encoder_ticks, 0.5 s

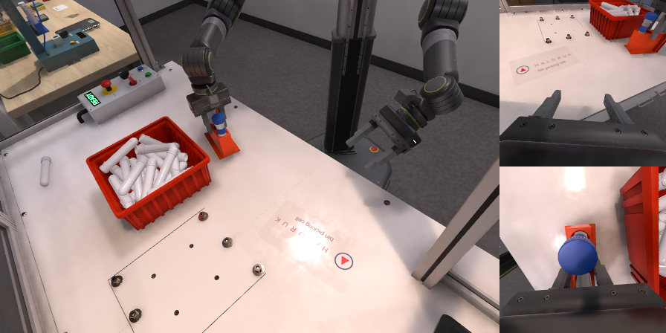R joints 7 39 83 39 -92 -34, 436 -485 926, 0 0 -100, 52 -86 0, 38. L joints 28 -13 55 43 -59 -77, 585 -96 937, 26 -77 -58, -95 -31 0, 80. Torso joints 910. Camera 1092 -258 1477, -65 -15 -74, -7 99 -14
2132,2497,2991,2494,1007,1663,38,2370,1896,2669,2538,1375,1175,80,910

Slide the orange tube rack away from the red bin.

2203,2399,3003,2396,936,1957,28,2370,1896,2670,2538,1375,1175,80,910
